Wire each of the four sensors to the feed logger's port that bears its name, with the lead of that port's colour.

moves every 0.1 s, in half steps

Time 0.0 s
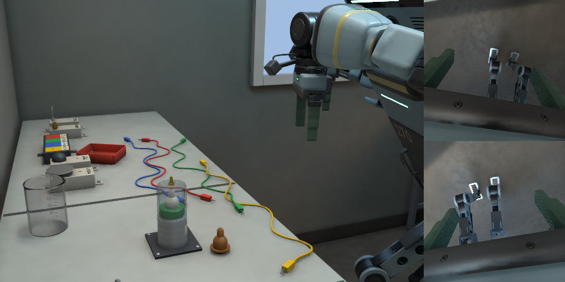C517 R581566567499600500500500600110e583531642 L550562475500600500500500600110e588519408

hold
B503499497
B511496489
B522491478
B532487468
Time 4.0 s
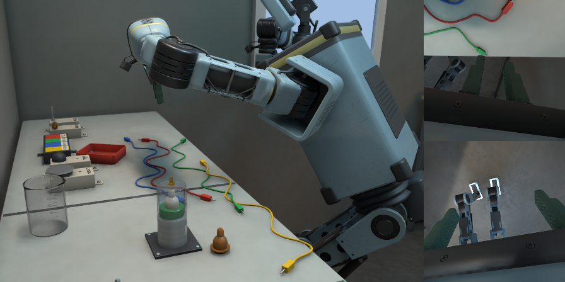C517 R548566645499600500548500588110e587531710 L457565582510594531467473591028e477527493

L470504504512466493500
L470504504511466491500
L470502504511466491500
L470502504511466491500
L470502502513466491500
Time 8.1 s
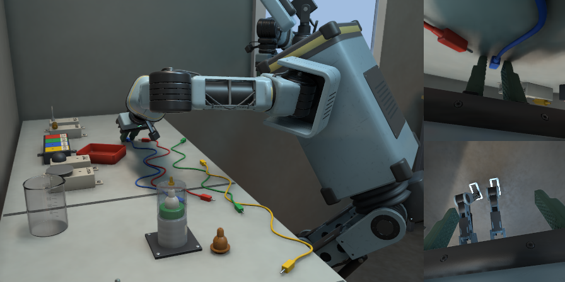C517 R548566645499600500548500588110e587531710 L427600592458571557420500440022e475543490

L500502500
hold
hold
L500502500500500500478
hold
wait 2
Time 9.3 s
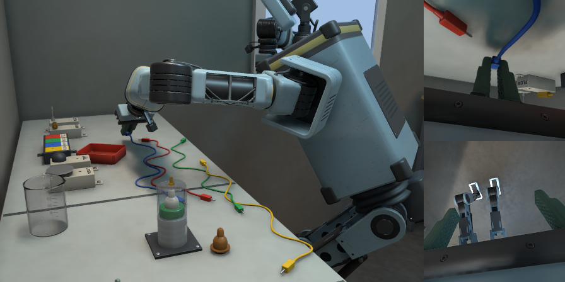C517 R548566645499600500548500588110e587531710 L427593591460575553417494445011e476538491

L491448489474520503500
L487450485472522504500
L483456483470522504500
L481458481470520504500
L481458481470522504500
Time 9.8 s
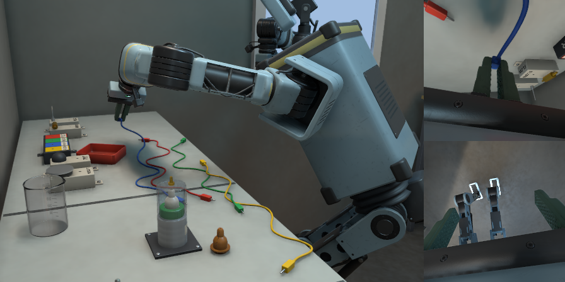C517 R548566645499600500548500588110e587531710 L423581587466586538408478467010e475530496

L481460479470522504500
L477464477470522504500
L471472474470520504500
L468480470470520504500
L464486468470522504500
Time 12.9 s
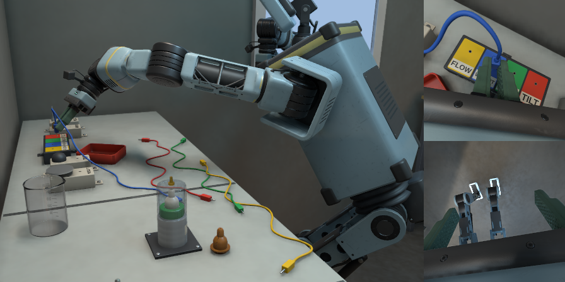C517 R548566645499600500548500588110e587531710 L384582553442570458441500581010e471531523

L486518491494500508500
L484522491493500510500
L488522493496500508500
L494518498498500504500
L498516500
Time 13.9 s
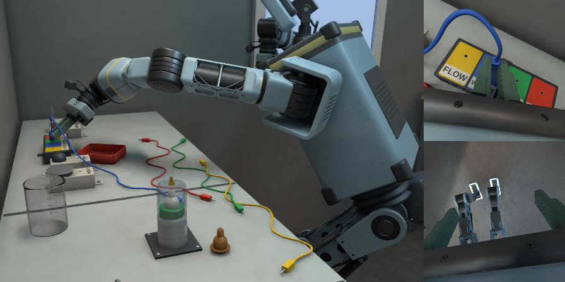C517 R549566645499600500548501588110e587531710 L381587552437563455441499581010e470535525

hold
L500506500
L500494498
L496488496
L496490496
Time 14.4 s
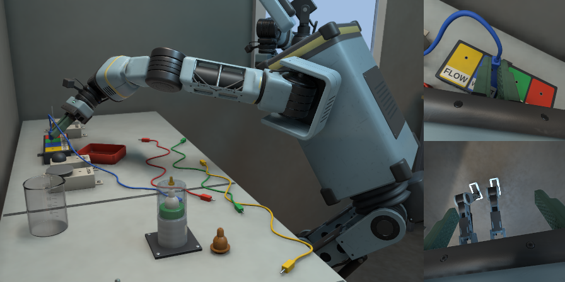C517 R548566645499600500548500588110e587531710 L381586551438564455441500581010e470535524

L498500498
L498508500
L500514500
L500514500
L500516500
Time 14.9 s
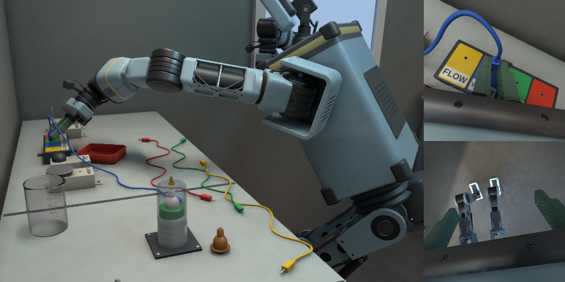C517 R549566645499600500548501588110e587531710 L380587551437564455441499581010e470535524

L500522500
hold
L500524500
hold
hold
L500508500
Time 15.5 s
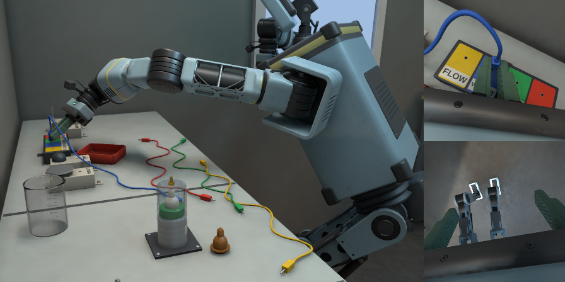C517 R549566645499600500548501588110e587531710 L380587551437562454441499581010e470536525

L500494500
L502490500
hold
L502500502
L500508502
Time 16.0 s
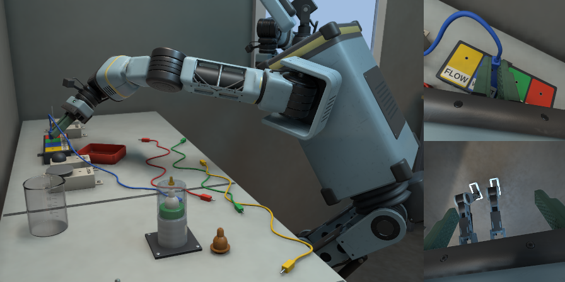C517 R548566645499600500548501588110e587531710 L381587551438564455441500581010e470535524

L498514502
L500514500
L500516500
L500522500
hold
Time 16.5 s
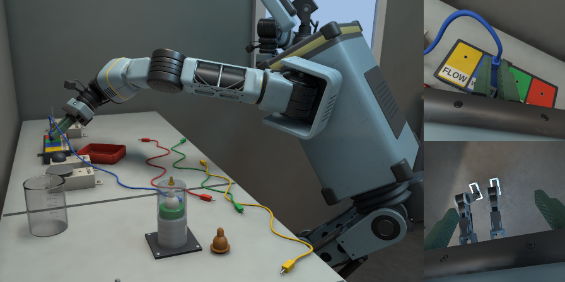C517 R549566645499600500548501588110e587531710 L381587551437563455441499581010e470536525

hold
L502508500509500488500
L504496500513500481500
L502492500511500485500
L500488498
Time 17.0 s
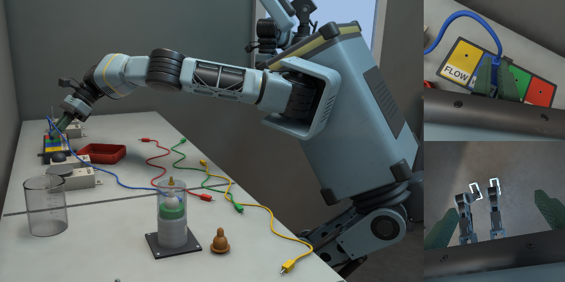C517 R548566645499600500548500588110e587531710 L381587551443571459441499581010e470535524

L500498500
L500506500
L500514500
L500516498
L500516498
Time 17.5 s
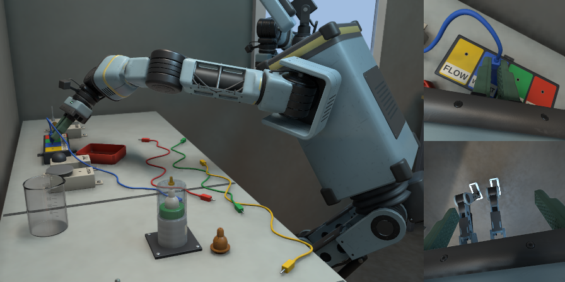C517 R548566645499600500548501588110e587531710 L381588551442571459441499581010e470536524

L500514500
L500514500
hold
hold
L498516498500500494500
L498526498502500492500
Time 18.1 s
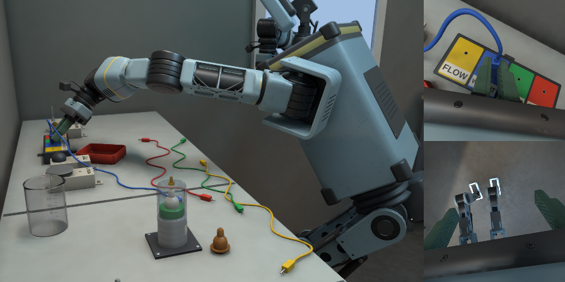C517 R549566645499600500548501588110e587531710 L381589551443571459441499581010e470536524

L498532498504500494500
L498536498504500494500
L498538498
L498542498
hold
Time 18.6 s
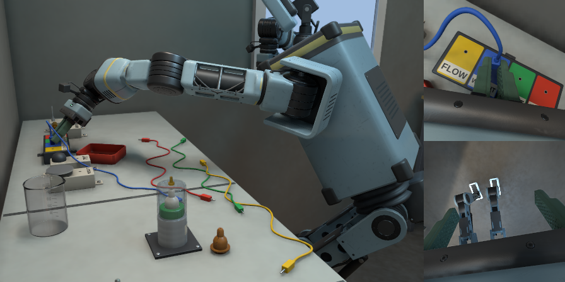C517 R549566645499600500548501588110e587531710 L381591551443571459441499581010e469538525

hold
L498530498502500492500
L498518498500500496500
L500508498500500498500
L500498498500502500500
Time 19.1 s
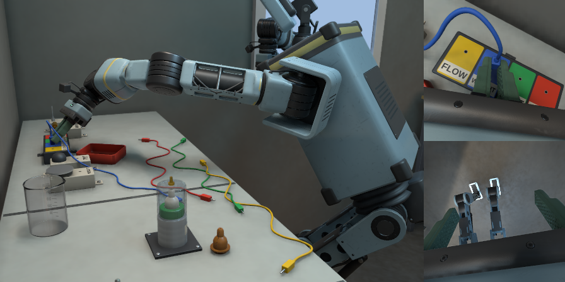C517 R548566645499600500548501588110e587531710 L381591551443571458441499580010e470537524

L500496498
L500496498500500500500
hold
hold
L500500500500500500500
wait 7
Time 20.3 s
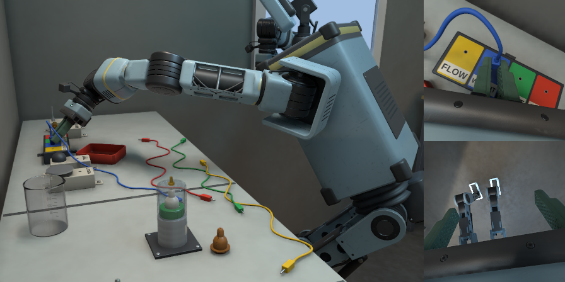C517 R548566645499600500548500588110e587531710 L381591551443571459441499581010e470537524

L500500500500500500518
hold
hold
hold
L502498502
L508490504
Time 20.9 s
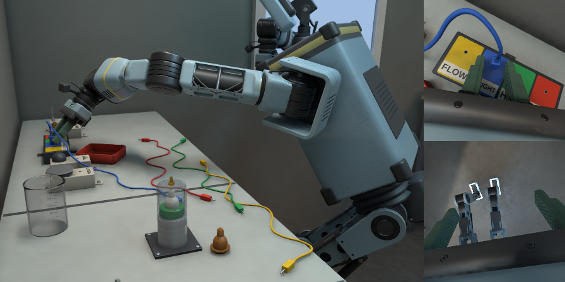C517 R548566645499600500548500588110e587531710 L381590552443571459441499581028e470537524

L516480509500498502500
L527468518504494502500
L535458524510490503500
L541456526516484503500
L543458526522478505500
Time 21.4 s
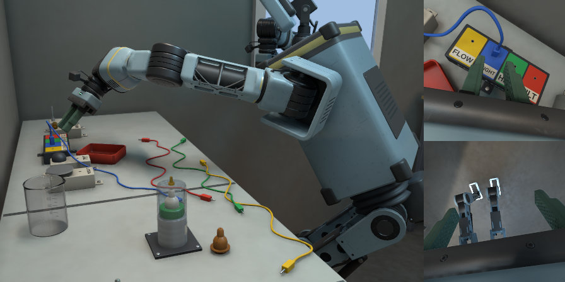C517 R548566645499600500548500588110e587531710 L389581556444573460436492576028e471531522

L541462524526476505500
L539468520528474506500
L539470516528474506500
L537472518528474506500
L537470518528474506500
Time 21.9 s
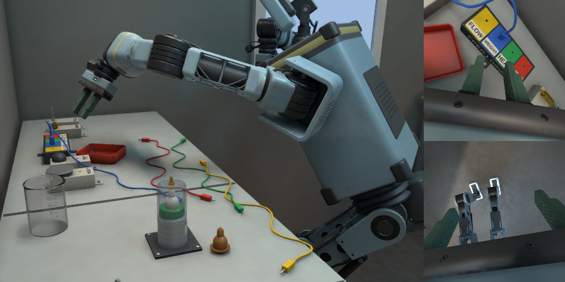C517 R548566645499600500548500588110e587531710 L399572562449579467421472554028e472525517

L537470518528474506500
L539472518530474506500
L539476518528474506500
L541486520528474506500
L543492522528474508500
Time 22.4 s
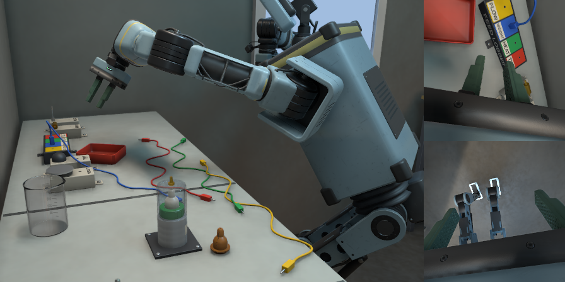C517 R548566645499600500548501588110e587531710 L410566567451584476413456524028e474522512

L545500523528472508500
L547504523528472506500e505496482
L547506523530474506500e505494482
L545506523530474506500e503500482
L547506525528474506500
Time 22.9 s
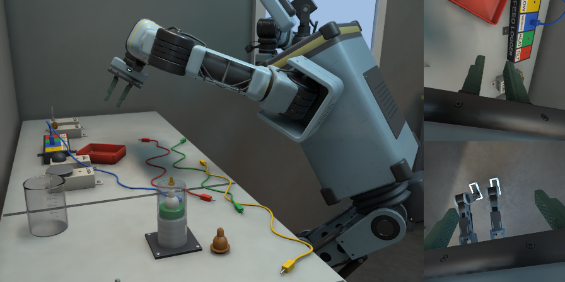C517 R548566645499600500548501588110e587531710 L423566573451586487415449489028e475522507

L547506525528474506500
L545504523528474506500
L545506523528474506500
L547506523530474506500
L545506523530474506500
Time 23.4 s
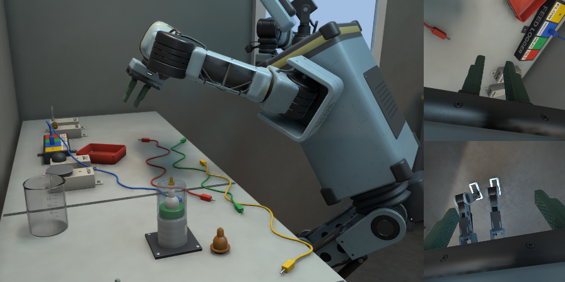C517 R548566645499600500548501588110e587531710 L435567579448585497424452456028e475523504

L545506523528474506500
L543506522528474506500
L537512520528472506500
L531520516528472506500e498504500
L523526513528474508500
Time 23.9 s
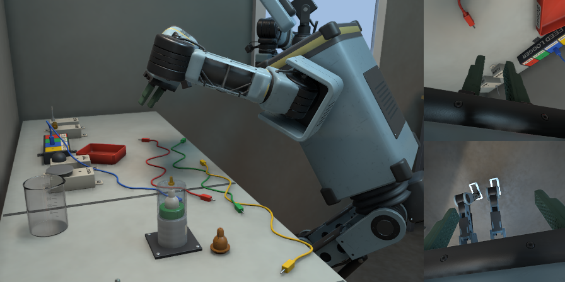C517 R548566645499600500548500588110e587531710 L446570585443582506441464428028e475525504

L517530511530474508500
L516536509530474506500
L514536507528474506500
L514536507528474506500
L514536509528474506500
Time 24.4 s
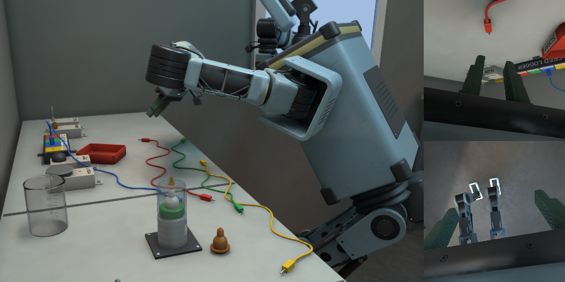C517 R548566645499600500548500588110e587531710 L450580587436576512463483409028e473531504

L514532507526476505500
L512528507522480505500
L508520504516486505500
L504514502510490503500
hold
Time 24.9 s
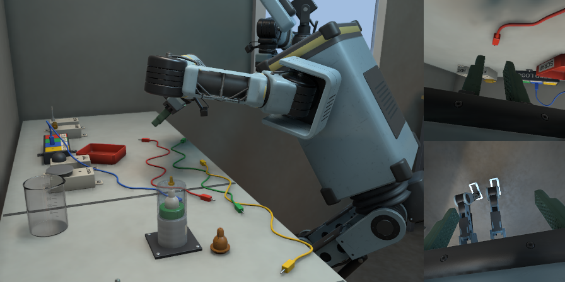C517 R548566645499600500548500588110e587531710 L453586588431571514479499402028e471536507

L500502500
Le502490502
hold
hold
L494506502500500500494
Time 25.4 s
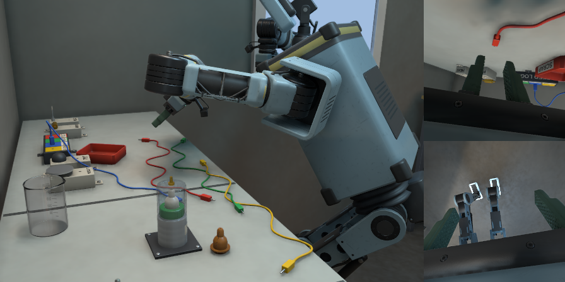C517 R548566645499600500548501588110e587531710 L453586589431571514480499402028e471535507

L486516503
L476528505500498500500
L470536506
L468540506502498500500
L472540506502498500500
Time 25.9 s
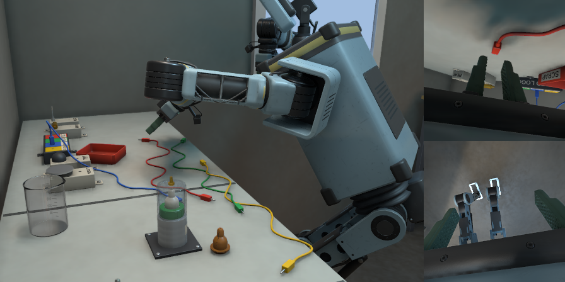C517 R548566645499600500548500588110e587531710 L446594590430571513481500402022e470540508

L480534503
L488528501
L494518500
L498512502
hold
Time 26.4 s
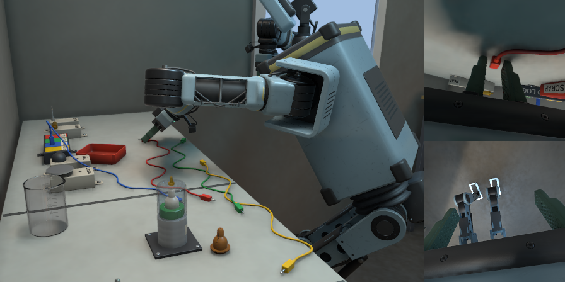C517 R548566645499600500548500588110e587531710 L443600590430570513482500402022e470544509

L500504500
L500504500500500498500
hold
hold
L500504500498500500478
hold
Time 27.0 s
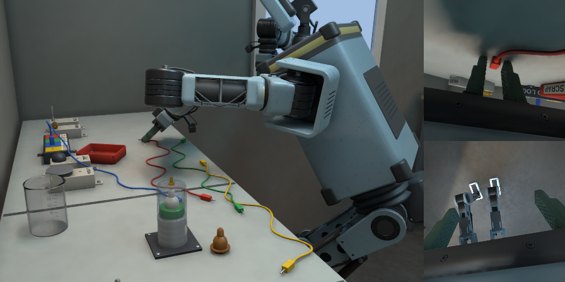C517 R548566645499600500548500588110e587531710 L443600591430570513482500402020e470544509

hold
hold
L500502496
L500494496498502498500
L500480498494504498500e502480500
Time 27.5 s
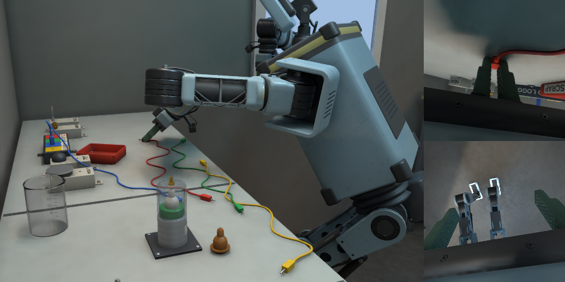C517 R548566645499600500548501588110e587531710 L443600590431571513481500402010e470544509

L496462500488510499500e502470498
Re500498500 L494452500482516499500e506464494
L486452495478522497500e509460490
L480452495474526497500e509462490
L478456495472526496500
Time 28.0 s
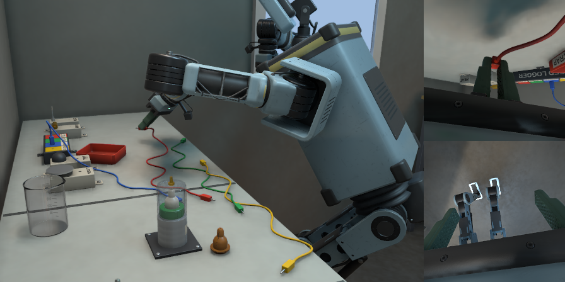C517 R548566645499600500548500588110e587531710 L440589590434574511465483408010e471534507

L476458495474526499500
L476466493472526496500
L474462493472526496500
L474462495472528498500
L472464494472528498500
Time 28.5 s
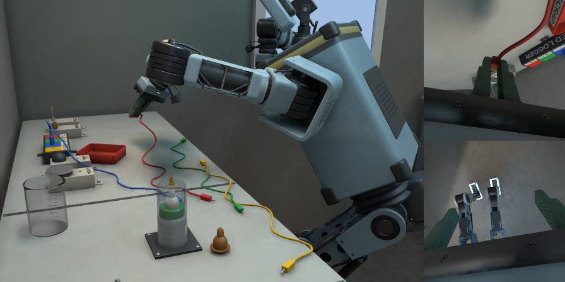C517 R548566645499600500548500588110e587531710 L434578588438578508444463426010e473528507

L470468492472526498500
L466474490472526496500
L463482490472526496500
L458490492472528498500
L454494491472528498500
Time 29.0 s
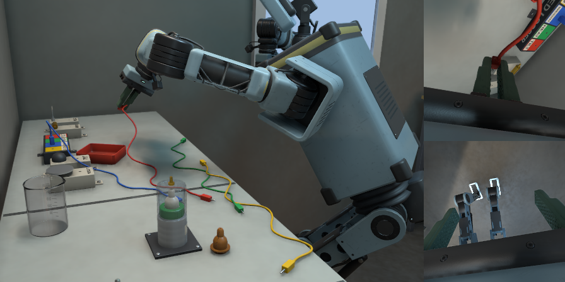C517 R548566645499600500548500588110e587531710 L424572586441581502427449454010e474524509

L455494489472526496500
L455494489472526496500
L455494489472528498500
L455494489474528499500
L455492489474526499500
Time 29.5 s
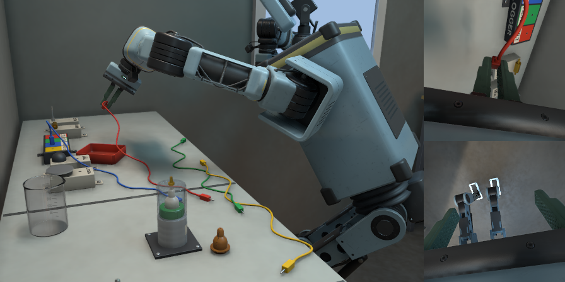C517 R548566645499600500548500588110e587531710 L412570583443582496419443488010e473524514

L454492491472526498500
L454492491472528498500
L454492491472528496500
L455492489472526496500
L455492489472526498500
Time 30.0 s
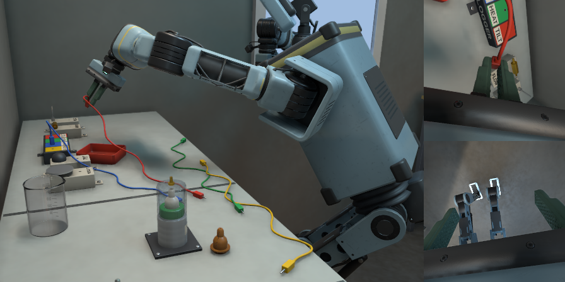C517 R548566645499600500548500588110e587531710 L399568581443582489419447523010e473524522

L455494489472528498500
L457496490472528498500
L458500492472526498500
L464506492472526498500
L470516490472528498500
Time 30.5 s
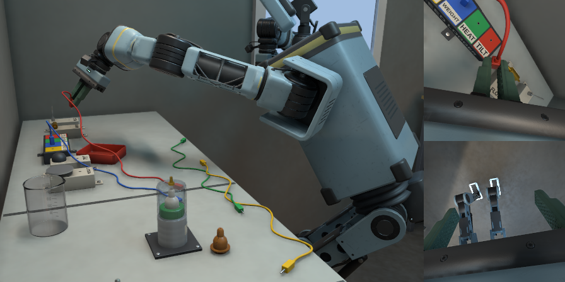C517 R548566645499600500548500588110e587531710 L388568578441579482428459555010e472527531

L474522491472528498500
L476526491472526496500
L478528493472526496500
L480528495472526498500
L480528493472526498500
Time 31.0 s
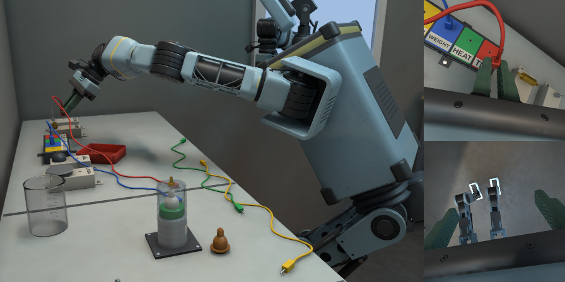C517 R548566645499600500548500588110e587531710 L382575576438575477444478580010e472531535

L480526493474526497500
L480526493476524497500
L482524495478522499500
L488516495484516499500
L492510498490510499500
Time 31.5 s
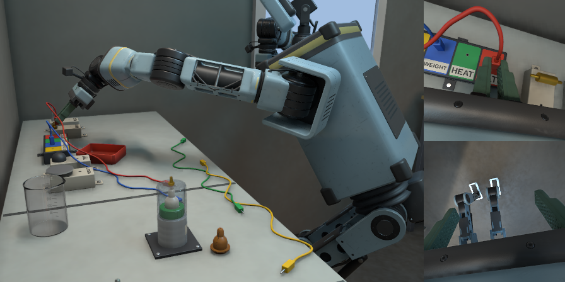C517 R548566645499600500548500588110e587531710 L377582574434571475462497593010e471536537

L496504498494506500500
hold
hold
hold
L494504498
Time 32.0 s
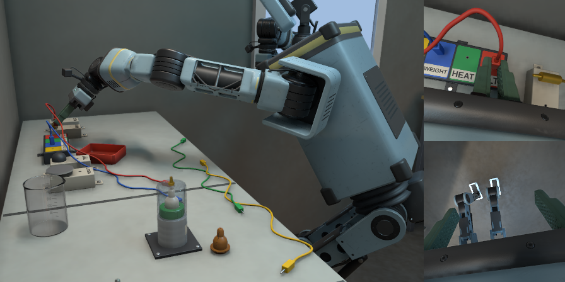C517 R548566645499600500548500588110e587531710 L376582574434571475465500594010e471536537

L490510497502498498500
L486518495
L484520495
L488520497
L494518498
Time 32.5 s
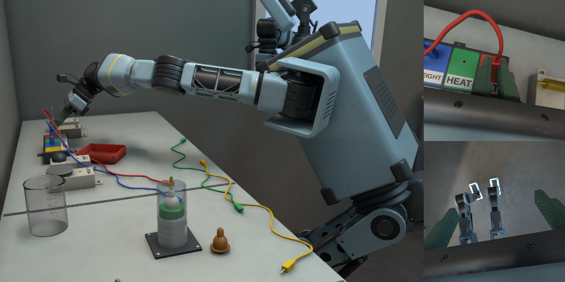C517 R548566645499600500548500588110e587531710 L373587573435571475464499593010e471541541

L498516500
L500514500
L500514500
L500514500
hold
